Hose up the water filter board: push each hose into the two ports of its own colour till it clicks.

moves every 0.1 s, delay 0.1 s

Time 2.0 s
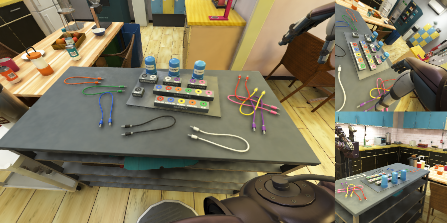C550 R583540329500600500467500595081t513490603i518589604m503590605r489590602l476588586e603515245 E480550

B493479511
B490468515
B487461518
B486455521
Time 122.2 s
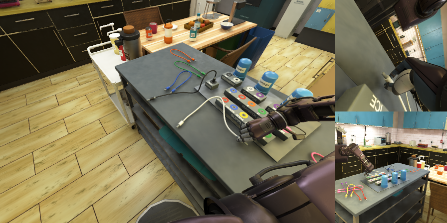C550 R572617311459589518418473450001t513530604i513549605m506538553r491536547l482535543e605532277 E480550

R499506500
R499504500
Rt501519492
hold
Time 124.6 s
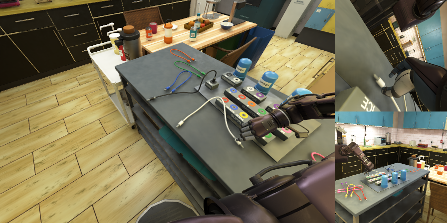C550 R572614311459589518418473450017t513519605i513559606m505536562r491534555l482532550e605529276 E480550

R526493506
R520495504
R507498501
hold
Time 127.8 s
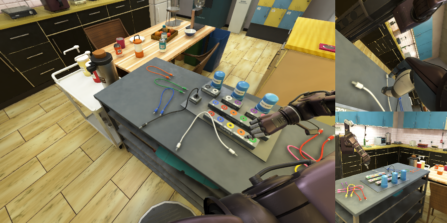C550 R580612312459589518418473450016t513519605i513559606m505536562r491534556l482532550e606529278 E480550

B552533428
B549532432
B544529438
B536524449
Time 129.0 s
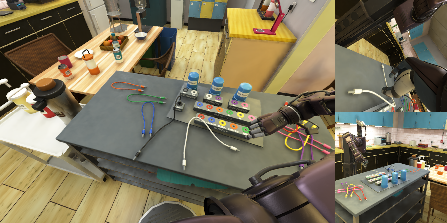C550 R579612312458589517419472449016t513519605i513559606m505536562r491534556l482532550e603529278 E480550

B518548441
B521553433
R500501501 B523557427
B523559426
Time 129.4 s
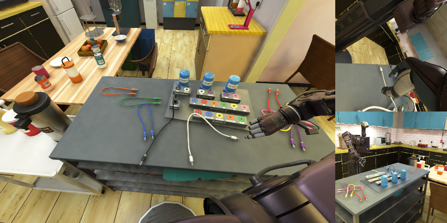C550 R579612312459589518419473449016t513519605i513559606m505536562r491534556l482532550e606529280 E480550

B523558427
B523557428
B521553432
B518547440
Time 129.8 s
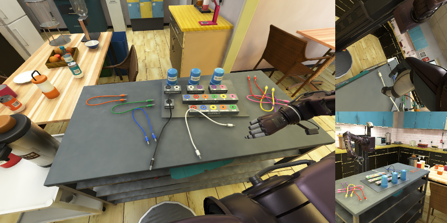C550 R580612313459589518418473449016t513519605i513559606m505536562r491534556l482532550e606530280 E480550

B515539451
B511531461
B507521474
B503509488
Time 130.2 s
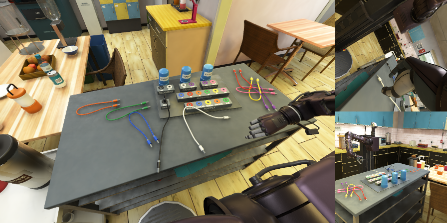C550 R581612312459590518418473449016t513519605i513559606m505536562r491534556l482532550e606530277 E480550

hold
hold
hold
hold
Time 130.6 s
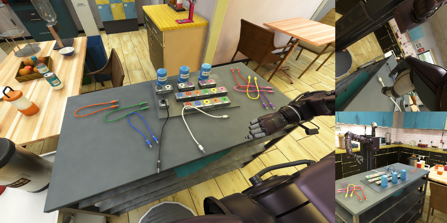C550 R580612312459589517419472449016t513519605i513559606m505536562r491534556l482532550e604530276 E480550

hold
hold
hold
R499501503501505500500
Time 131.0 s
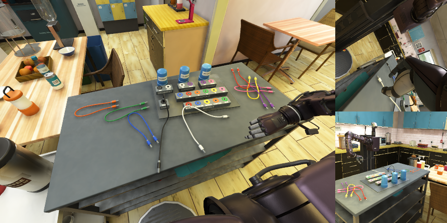C550 R580612312459589518418473449016t513519605i513559606m505536562r491534556l482532550e605530277 E480550

R498502506502510499500
R498503509502514499500
R498504513502517498500
R498504516503519498500
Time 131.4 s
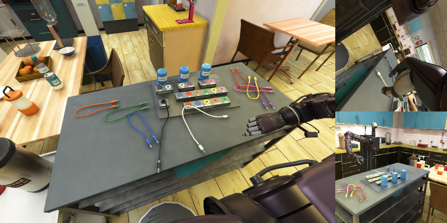C550 R580613316463589526411475462016t513519605i513559606m505536562r491534556l482532550e605529275 E480550

R498505517503519498500
R497505519503519498500
R497505520502519498500
R497505523502519497500
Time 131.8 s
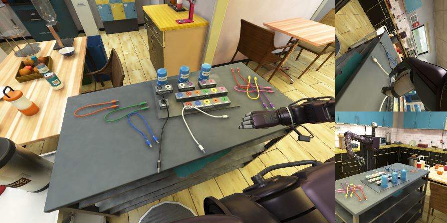C550 R580615324475589538403478487016t513519605i513559606m505536562r491534556l482532550e605529273 E480550

R497506524502519497500
R497506526502519497500
R497506527502519497500
R496505527502519497500
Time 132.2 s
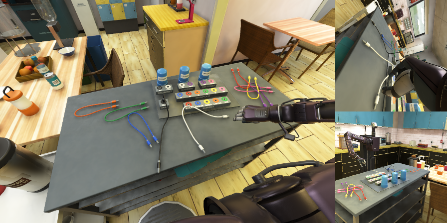C550 R579618335490589545403482514016t513519605i513559606m505536562r491534556l482532550e606531273 E480550

R497506527502519497500
R496506525502519497500
R497506522501519496500
R497505519501519496500
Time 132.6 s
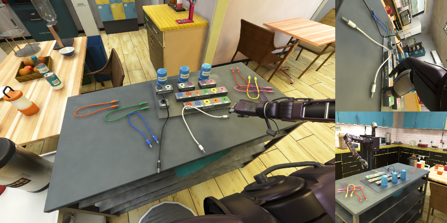C550 R579621346507588547410486540016t513519605i513559606m505536562r491534556l482532550e608536273 E480550

R498505517501518497500
R497505515500517497500
R497505514500518496500
R497504513500519496500
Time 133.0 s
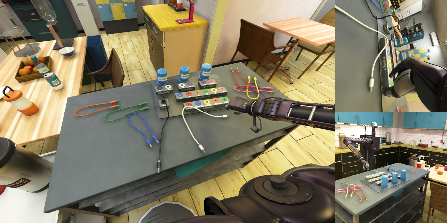C550 R579624353523588542423490563016t513519605i513559606m505536562r491534556l482532550e610548271 E480550

R497503512500519496500
R497504509500519496500
R497505506500519497500
R498506505499519497500
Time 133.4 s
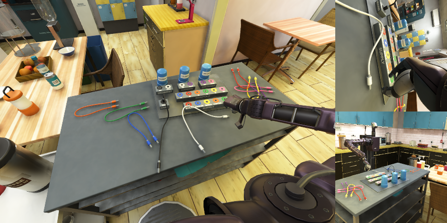C550 R579626357538586533443494582016t513519605i513559606m505536562r491534556l482532550e609555275 E480550

R498506505499519497500
R498507504498519497500
R498508504498519497500
R499511504498517497500
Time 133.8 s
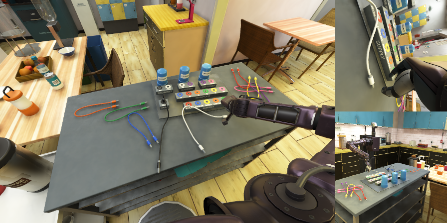C550 R579629358549585519467498595016t513519605i513559606m505536562r491534556l482532550e606560282 E480550

R499514503499514497500
R499514502499508498500
R499513501
R499508499
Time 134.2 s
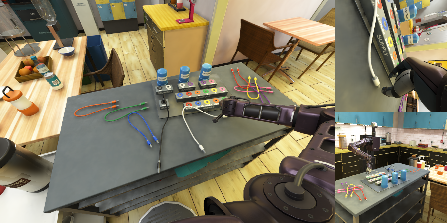C550 R579634360554584509484500599016t513519605i513559606m505536562r491534556l482532550e601565289 E480550

R499503499
hold
hold
R498503498t500503499i500499499
R498506497500501500500i500498500
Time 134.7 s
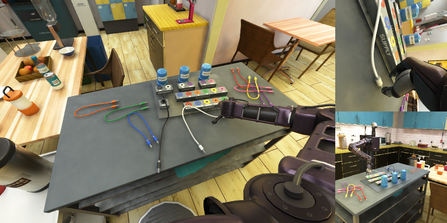C550 R579636360554584509484500599016t513519605i513559606m505536562r491534556l482532550e601567289 E480550

R498510497500501499500
R497513498
R497512498
R499509499
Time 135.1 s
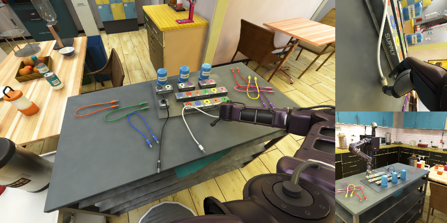C550 R578640359554583508485500599013t513522604i513558606m505536562r491534556l482532550e600569290 E480550

R500505499
R499502499
hold
hold
Rt500504500i500494499
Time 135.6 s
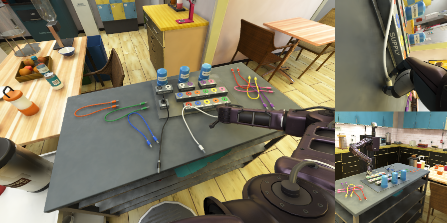C550 R578643359554583508484500599013t513522604i513558606m505536562r491534556l482532550e599570291 E480550

Ri500494500
hold
Rt500503500i500495500
Rt500503500i501494500
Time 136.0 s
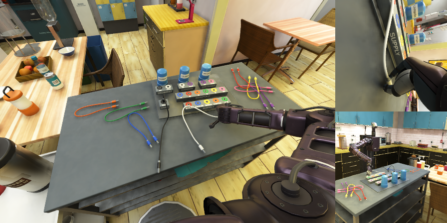C550 R578643359554583508484500599007t513525604i513553606m505536562r491534556l482532550e599570291 E480550

Rt500503500i501494500
Rt499500500i501497499
Rt500507498i501491497m500500499r500500499
Rt501515495i502484493m500500497r500500497l501501498
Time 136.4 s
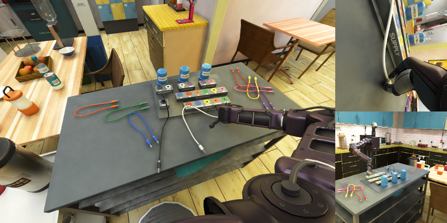C550 R578643359554583508484500599005t513526605i513550606m505536562r491534556l482532550e599570291 E480550

Rt502517494i503484493
R499499499t502510497i502490497m500500497
R499495499t501508498i501493498m500500497r500500498l501500498
R499491500r500500498
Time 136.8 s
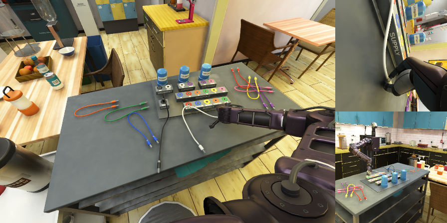C550 R578643358554583508484500599003t513527604i514549606m505537559r492534553l482533548e599570291 E480550

R499486500i501492497m500500497r500500498l500500498
R499484500r500500498l500500498
R499488500
Rm500500498r500500498l500500498
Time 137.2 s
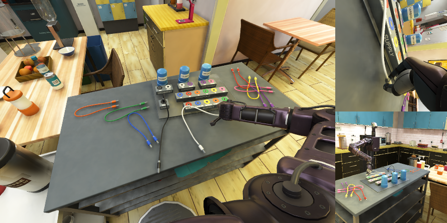C550 R578637359554584508484500599004t513527604i513549605m505537556r492534550l482533545e600568290 E480550

hold
hold
Rt501512496i501490496m500501498r500501499l500501499
Ri502489496
Rt502513496i502488496r500501499
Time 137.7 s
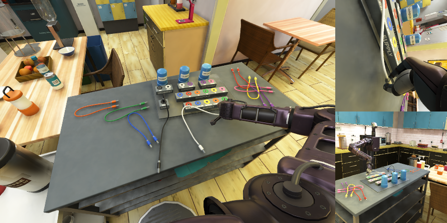C550 R578637359554583508485500599003t513527604i513549605m505538553r492534548l482534543e600567290 E480550

R499497499r500501499l500501499
R498486500
R496472501500501501500
R495463502499503508500
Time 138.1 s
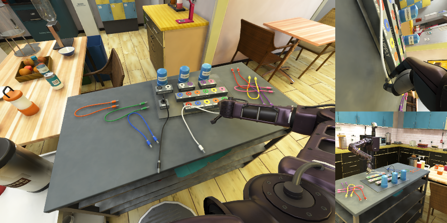C550 R577633359554584508485500599003t514527604i513549606m505538553r492535548l482535543e601567289 E480550

R495458503498504514500r500501499
R496457504498505518500
R495457504498506519500
R495458504498506519500
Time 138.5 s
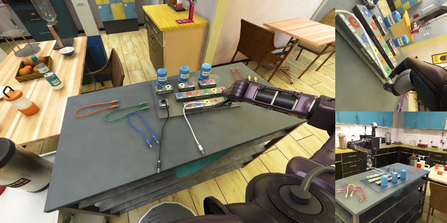C550 R575614360533594502492500600003t514527604i513549606m505538553r492536547l482535542e605558285 E480550

R495458504499505518500
R495458504500506519500
R494459503500506519500
R493459504500505519500
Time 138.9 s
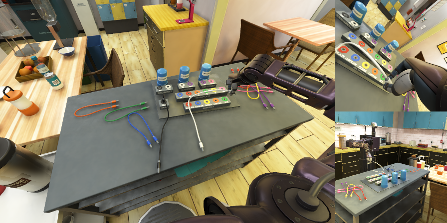C550 R572599362509600500500500600003t514527604i513549606m505538553r492536547l482535542e606555282 E480550

R492461505500505518500
R491461506500506518500t501514496i503486495
R488462506501506519500t501517494i503483493
R485464508502506519500t501519493i503480492
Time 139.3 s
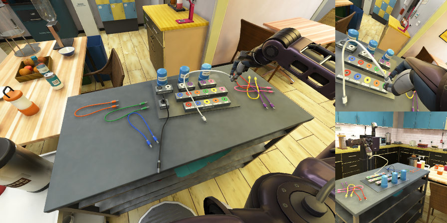C550 R568582364482598501508500600003t514528604i514549606m505538553r492536547l482535542e606553282 E480550

R482467510502506519500t502522491i503478489
R477473513502505518500t503524489i505476488
R472481515503505518500t504526488i504474486
R468489517503506518500
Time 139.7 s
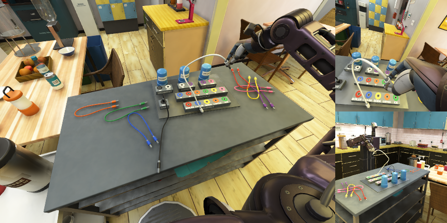C550 R559569370457590507516500599002t513528604i514548605m505538553r492536547l482535542e604553286 E480550

R465496518503506519500
R465500518504506519500
R465502518505506518500
R464502518505506517500
